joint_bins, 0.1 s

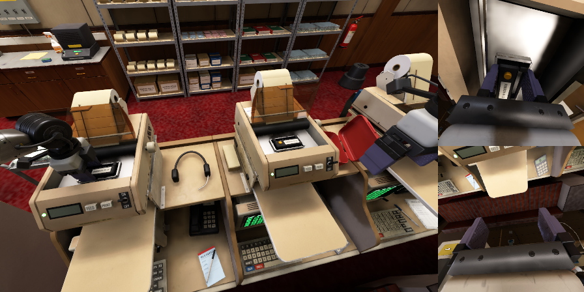R joints 156 72 -126 120 -61 105 -134, 351 -380 404, 0 0 -100, 0 -100 0, 94. L joints 114 45 -124 86 -72 76 -57, 587 336 216, 0 1 -100, 100 0 0, 45. Torso joints 554. Base. Camera 237 -15 650, 65 -13 -75, -19 -98 0

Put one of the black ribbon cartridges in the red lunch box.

128 128 128 128 128 128 128 255 130 128 130 126 130 132 126 106 128 128 128 128
